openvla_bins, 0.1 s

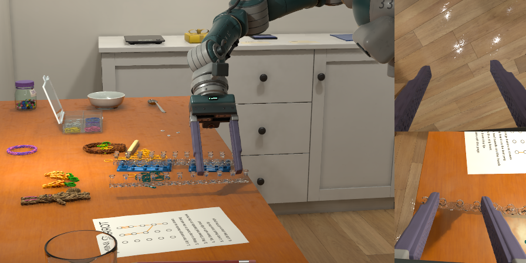R 39 62 1151, 9 88 -46, -99 3 -14, 56. L 491 105 1017, -6 97 24, 25 -22 94, 80. Camera 396, 0 -97 -25

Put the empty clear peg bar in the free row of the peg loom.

126 123 142 128 133 129 149 128 128 128 128 128 128 255
